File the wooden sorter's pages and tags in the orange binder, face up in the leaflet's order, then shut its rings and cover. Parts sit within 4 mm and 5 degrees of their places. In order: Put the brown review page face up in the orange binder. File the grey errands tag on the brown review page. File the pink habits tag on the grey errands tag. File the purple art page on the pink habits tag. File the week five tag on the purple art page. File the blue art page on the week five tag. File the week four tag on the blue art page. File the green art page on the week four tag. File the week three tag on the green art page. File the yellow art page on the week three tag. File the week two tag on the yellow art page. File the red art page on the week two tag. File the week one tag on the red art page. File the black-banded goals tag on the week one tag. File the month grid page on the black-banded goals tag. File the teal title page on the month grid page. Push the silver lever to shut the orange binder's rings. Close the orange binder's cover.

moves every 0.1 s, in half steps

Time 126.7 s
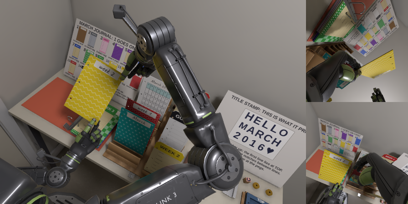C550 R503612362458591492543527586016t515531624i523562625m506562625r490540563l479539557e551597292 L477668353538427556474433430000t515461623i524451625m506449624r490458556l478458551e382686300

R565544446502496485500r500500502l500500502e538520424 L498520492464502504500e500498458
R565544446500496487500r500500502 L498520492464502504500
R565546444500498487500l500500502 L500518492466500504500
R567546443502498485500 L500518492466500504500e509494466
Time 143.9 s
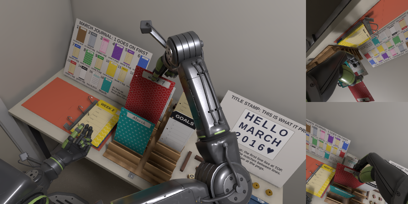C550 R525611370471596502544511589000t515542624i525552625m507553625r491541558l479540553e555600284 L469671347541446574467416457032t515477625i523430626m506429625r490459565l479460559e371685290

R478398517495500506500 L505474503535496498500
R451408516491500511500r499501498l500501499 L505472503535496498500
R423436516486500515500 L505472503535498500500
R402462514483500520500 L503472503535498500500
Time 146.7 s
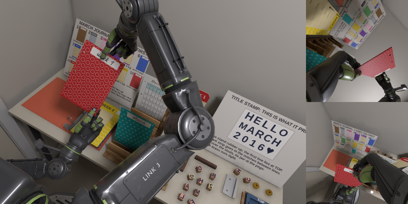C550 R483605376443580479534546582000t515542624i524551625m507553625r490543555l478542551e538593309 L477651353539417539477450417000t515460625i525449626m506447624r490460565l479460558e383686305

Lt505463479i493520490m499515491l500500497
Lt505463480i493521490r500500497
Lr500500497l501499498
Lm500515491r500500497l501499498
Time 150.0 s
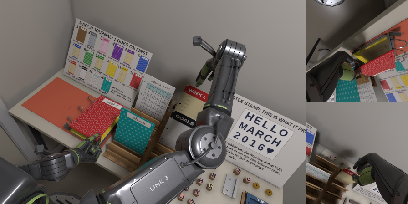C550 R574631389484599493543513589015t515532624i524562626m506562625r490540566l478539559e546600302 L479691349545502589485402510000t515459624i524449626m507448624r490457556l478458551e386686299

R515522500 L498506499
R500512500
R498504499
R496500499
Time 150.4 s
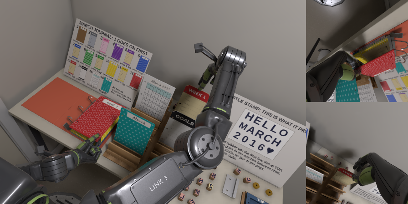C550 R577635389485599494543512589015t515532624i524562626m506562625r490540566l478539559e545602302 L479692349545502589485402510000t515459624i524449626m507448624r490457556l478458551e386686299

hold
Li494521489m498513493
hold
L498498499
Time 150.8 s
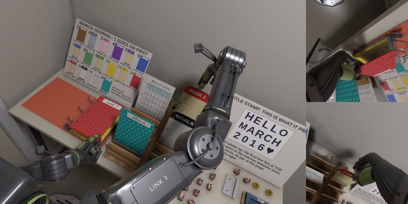C550 R576635389485599494544512589015t515532624i524562626m506562625r490540566l478539559e546602302 L479692349545502589485402510000t515459624i524450626m507447624r490457556l478458551e386686299

hold
hold
R496496499
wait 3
R494504495501500498500 L497502503499500496500
R491512492 L496506507498500492500
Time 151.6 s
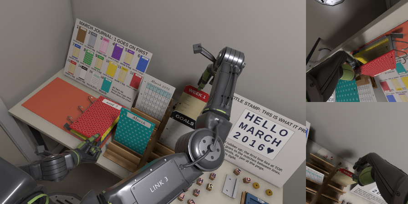C550 R576636389486599494544511589015t515532624i524562626m506562625r490540566l478539559e546603301 L478693350545502589483402511000t514459624i524450626m507447624r490457556l478458551e385686299

R493520492 L494506508499500488500
R494520493 L494506508499500488500
R494518495 L496506507499500490500
R494514495 L497504505500500494500
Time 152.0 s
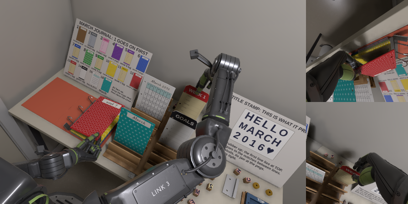C550 R575640388487599494544511589015t515532624i524562626m506562625r490540566l478539559e548606298 L478694351545500589476404512000t514459624i524450626m507447624r490457556l478458551e382686300

R497506497 L496506501
L498510499
L498510499499500498500
L496508501498500494500
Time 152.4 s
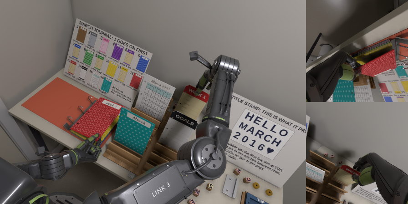C550 R575641388486599494544511589015t515532624i524562626m506562625r490540566l478539559e548606298 L478696352545499589474404512000t514459624i524450626m507447624r490457556l478458551e381686299

L494504502493500483500
L494500502488500474500
L496496501491500482500
hold
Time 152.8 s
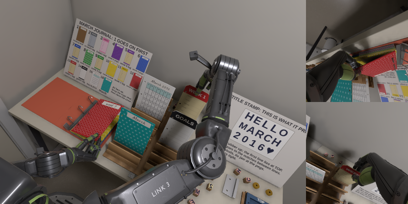C550 R575641388486599494544511589015t515532624i524562626m506562625r490540566l478539559e548606298 L477697352545500589462409519000t514459624i524450626m507447625r490457556l478458551e378686299

hold
hold
hold
R495502497t500504500i500494499m500495500 L498498499499500496500t506471486i495517492m499510495
R495504497502498499500 L498498499497500490500t502490497i498506498m500504499
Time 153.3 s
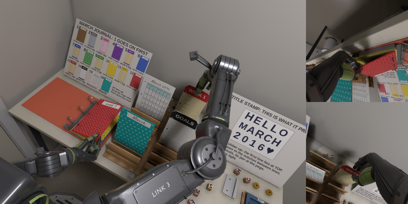C550 R575642388486599494544511589014t515532624i524561626m506561625r490540566l478539559e548607298 L477697352545499589461410519000t514459624i524450626m507447625r490457556l478458551e377686299

Rt500504500i500494500m500495500 L494498495494500487500t500501500i500499500m500499500
R498498499t500504500i500496500m500495500 L492496488494500485500t500503500i501495501m500497500e481500499
Rt500504500i500496500m500495500 L482492468495500489500t500504499i501494500m500495499
Rt500504500i500495500m500495500 L474482453498502494500t501515499i501482499m500484499r500502503l500501501
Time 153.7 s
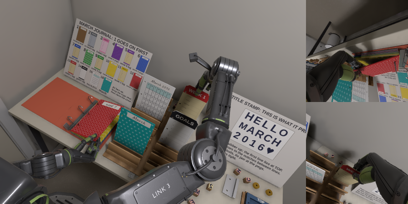C550 R575642388487599495543511590002t515538624i524554625m506554625r490540566l478539559e549607297 L476696349545499589453415523003t514462624i524446626m507443625r490457556l478458551e373686298

Rt500504500m500496500 L482460466501500498500t501516500i500484500m499483500r500503504l501502505
Rt500507498i499497499m499497498 L492442488506498498500t501511500i499487499m499488500r500502507l500501504
R498494501t502521491i497491495m499491494r500501498l501500498 L498442499515496502500t500504500m499496501l500501503
R499486502t504533482i496486492m498485490r500500497 L499450502526496503500m500502500r500500504l500500502
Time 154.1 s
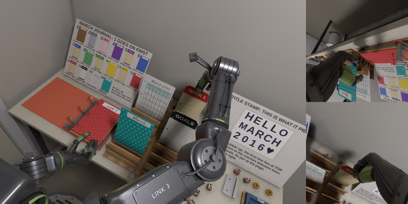C550 R575642387486599495543510590000t515540624i524552625m506552625r490540565l479539559e549607298 L474686344544494589453414518032t515476624i524430625m506428625r490460563l478460555e373685293

R499460502501500498500t505534481i496483491m499484490l501500497 L497464503532494503500
R498432501503500497500m498483490r500500497 L494474502535494504500m500502500r500500502l500500502
R497406497507500496500i496482492r500500497l500500498 L496478501535494504500r500500502
R496394493511500495500i498481491l500500498 L498478501534494503500l500500502e502502508
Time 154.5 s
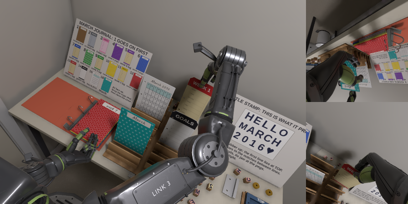C550 R576632388488599497543508590000t515542623i520553625m505551624r490540562l479539556e548601298 L473679345542476588455411497032t515477624i523430625m506430625r490460565l478460557e374685292

R495388491513502494500i499480490m499484491r500500497l500500498 L499476502534494503500
R495388489515502494500e504452484 L497476503534494503500
R492388488515500494500i496482491r500501497l500501498 L497478503532494503500l501501501
R490388486515500494500 L497478503533496505500
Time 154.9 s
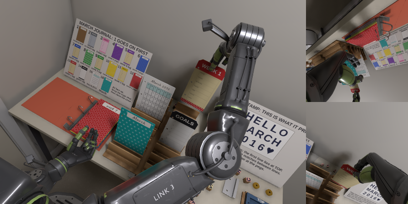C550 R575605386493599509544495590000t515541623i522552625m507551625r490540559l479540553e549592295 L473673346538453579457415470032t515477624i523430625m506430625r490460566l478460559e374685294

R480392487511500495500 L497478503535496504500
R464402485508500498500t504533482m498484490r500501498l500501498 L497478505534494503500
R433436486499500504500 L495476506532494503500
R406472486490498509500 L495476506532494503500
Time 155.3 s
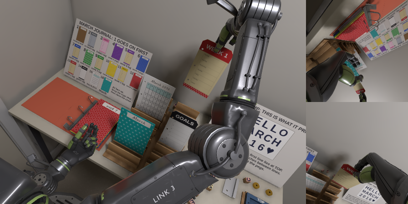C550 R570587383495599515544489589000t515541623i522552625m506551625r490541557l478541552e547584294 L473668346537437568461423450032t515477624i523430625m506430625r490460566l479461560e375686298

R392498488485498513500i497481491r499502499l500501500e493490504 L497476505535494504500
R390510488481498514500e490492509 L497476505535494504500
R392516488482498516500e490498515 L497476505532494503500
R392516488482500516500 L497476505532494503500
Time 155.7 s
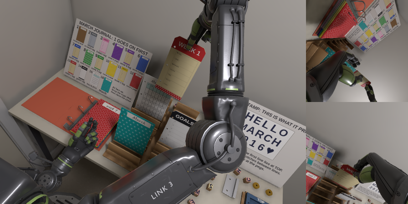C550 R544588381484599502543506590000t515541623i524552625m506552625r490543556l478542551e545583296 L473662347537421549466439428032t515477624i523430625m506430625r490460566l479461560e376686305

R392516486482500516500i495483491 L497482503526496503500
R392516486482498516500 L496486501520498503500
R392520488482498516500 L496490499511498501500
R392524488482498516500
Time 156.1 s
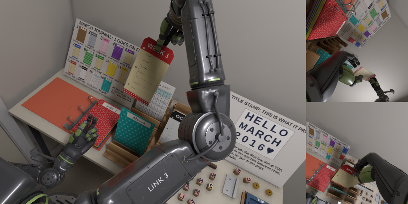C550 R520592378472595488541523589000t515541623i524552625m506552625r490543556l478542551e542584301 L473659347537415538468450419032t515477624i523430625m506430625r490460566l479461560e376686309

R394532487481498514500e480506525
R398538486483498513500e481512526
R400542487484498515500e481522528
R405544488484498515500
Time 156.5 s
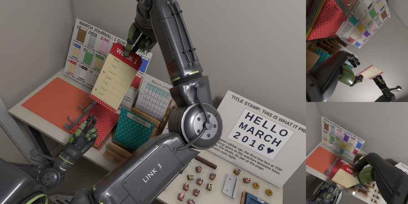C550 R498601375462590476536538585000t515541623i524552625m506552625r490543556l478542551e538587308 L473659347537415538469450419032t515477624i523430625m506430625r490460566l479461560e377686309

R426534490488500510500
R452522493493500506500
R476510497
R491500498499500502500 L499498498
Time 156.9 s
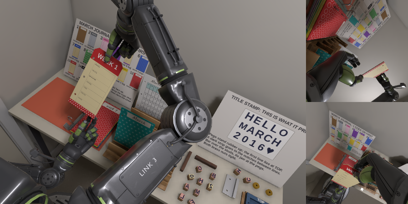C550 R486606374458586470534545583000t515541623i524552625m506552625r490543556l478542551e535590311 L473659347537415538469450419032t515477624i523430625m506430625r490460566l479461560e377686309

hold
R499498498
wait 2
R499498498
hold
R499500498
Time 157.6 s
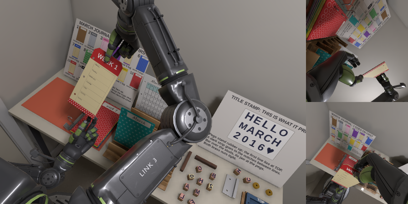C550 R486606374457585470533546582000t515541623i524552625m506552625r490543556l478542551e535590311 L473659347537415538469450419032t515477624i523430625m506430625r490460566l479461560e377686309

hold
hold
hold
L502486491496500501500t500496500i500503500m500505500
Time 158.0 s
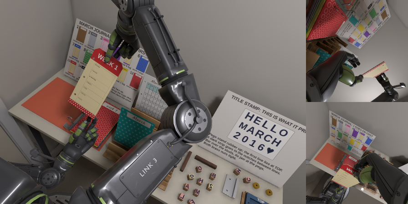C550 R486607374457585470533546582000t515541623i524552625m506552625r490543556l478542551e535590311 L473659347537415538469450419032t515477624i524430625m506430625r490460566l479461560e377686309

L504472486490500503500
L509464495490500503500t500496500m500505500
L510464507491500505500t500496500i500503500m500505500
L509472510m500505500
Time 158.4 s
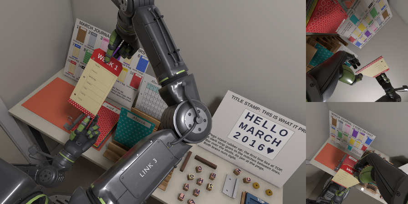C550 R486607374457585470533546583000t515541623i524552625m506552625r490543556l478542551e535590311 L475652347539419544470443423021t515472624i523433625m506437625r490460566l479461560e379686304

L506484507t500496500i500503500m500505500
L501492504t500496500i500503500m500505500
L498494501i500503500m500505500
Lt500496500i500503501m500505500
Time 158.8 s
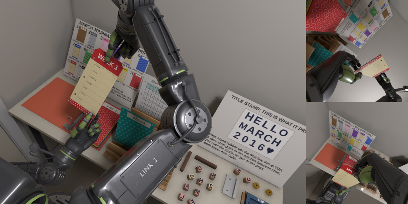C550 R486607374457585470533546582000t515541623i524552625m506552625r490543556l478542551e535590311 L476651348540420544470443423012t515467624i523437625m506443625r490460566l479461560e380686304

Lt500496500i500503501m500505500
Rt503532482i495482491 Lt500496500i500504500m500505500
L500498500t500496500i500506500m500504500
Lt500496500i500506500
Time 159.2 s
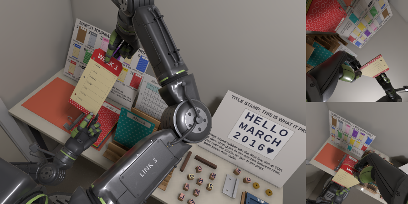C550 R486607374457585470533546583000t515541623i523552625m506551625r490543556l478542551e535590311 L476651348540420544470443423003t515463624i524442626m506448626r490460566l479461560e380686304

Lt499500500i500506500
Lt500501500i500506500
Lt501492497i499504498m500505497r500500499
Lt503477491i498509495m499511494r500500497l500500498
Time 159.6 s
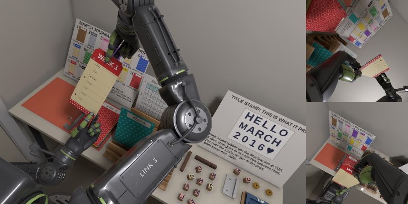C550 R486607374457585470533546583000t515541623i523552625m506551625r490543556l478542551e535590311 L476651348540419544470443423000t515462624i523448625m506449625r490460566l479461560e380686304

L498498499t504466483i497514492m498516490
Lt505465481i497515492m498517489r500500497l501500497
Lt504466482m498518489r500500497l501499497
Rt502525488i497486494m499487493 Li493513494
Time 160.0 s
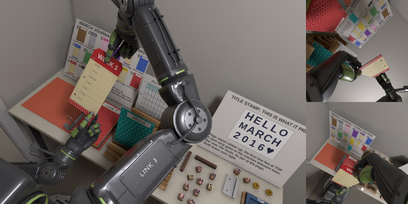C550 R486607374457585470533546583000t515541623i523552625m506552625r490543556l478542551e535590311 L476650348540420544470443423000t516460624i527450624m506450625r490460562l479461556e380686304

R497500497t501509497i499495498m500495498 L497500497r500500497l500500498
R494502495t500499500i500501500m501501500 L494502495i493513493r500500497l500500498
R494504495t500497500i500503500m503503500 L494504495
Rt500496500i500505500m501506500 L494508493t505467482i497516492r500499497l500499498
